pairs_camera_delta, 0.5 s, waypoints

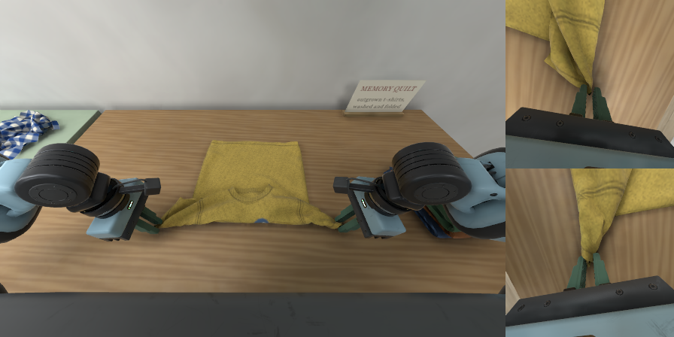R 219 134 410, -17 61 78, 0 -79 62, 15. L -237 137 405, 18 61 77, 0 78 -62, 12. Base. Head 0 52. Camera 1226, 0 -62 -79

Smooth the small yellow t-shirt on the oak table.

R: position x=+1 y=-4 z=-4 rotation rx=+0.0 ry=+0.3 rz=-0.2 grip=+24 | L: position x=-1 y=-4 z=-3 rotation rx=+0.0 ry=-0.2 rz=+0.1 grip=+26 | base forward=+0 left=+0 turn_left=+0.0 | head pan=+0.1 tilt=+0.0
